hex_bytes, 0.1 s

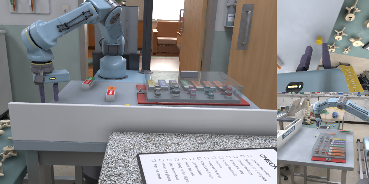R -291 282 802, 0 100 0, -89 0 -45, 29. Base. Camera 1189, 1 30 95, 100 -3 0

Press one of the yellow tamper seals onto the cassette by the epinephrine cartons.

800800853800800800975800800800
